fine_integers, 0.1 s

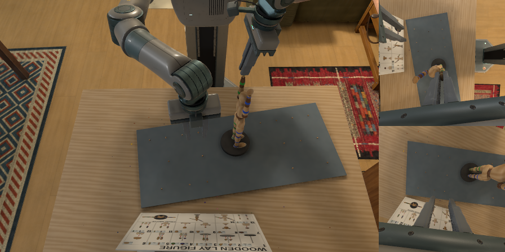R 745 -27 338, 0 0 -100, -16 99 0, 36. L 584 114 440, 3 -17 -99, -99 -16 0, 8. Base. Camera 1128 7 1089, -48 -6 -88, -3 100 -6
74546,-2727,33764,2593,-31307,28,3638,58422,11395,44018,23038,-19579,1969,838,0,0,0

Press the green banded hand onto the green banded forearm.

74546,-2738,33766,2592,-31308,22,3638,58372,11458,43718,23249,-19238,2082,0,-4,-2,-4
